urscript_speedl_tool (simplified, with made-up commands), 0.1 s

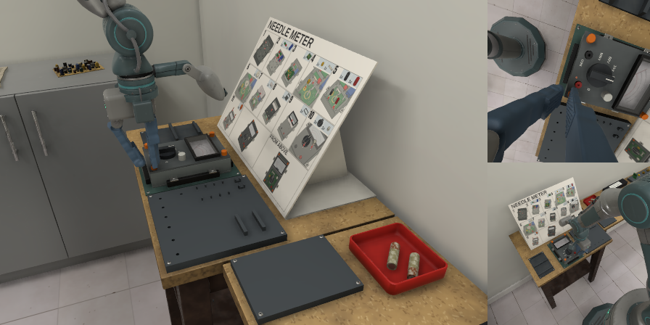R -193 382 673, 1 100 0, 94 -1 35, 10. Base. Camera 431, -1 50 86, 100 3 0

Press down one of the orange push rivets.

speedl(in_tool([0.081, 0.000, -0.044, 0.00, 0.00, 0.00]), a=5)
rq_move(225)
set_base([0.000, 0.000, 0.00])
